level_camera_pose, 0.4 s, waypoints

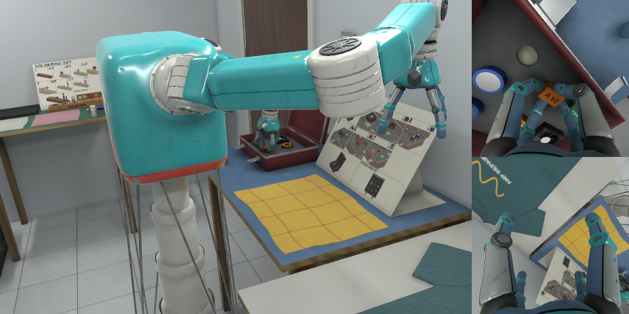R 333 276 801, 0 100 0, -34 0 94, 126, tips 0 -73 123, 72 0 123, 0 72 123, -72 0 123. L 73 577 1501, -14 99 5, -93 -11 -35, 17, tips 0 16 123, 21 0 124, 0 -15 122, -23 0 124. Base. Camera 620, -3 37 93, 100 7 0
R583569450500600500466500594126t500500500i500500500m500500500r500500500 L518644625486599505407489465017t500500500i500500500m500500500r500500500 B500500500

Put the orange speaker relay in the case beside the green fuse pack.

L518645625486599505407489465026t500505500i505500500m500495500r495500500
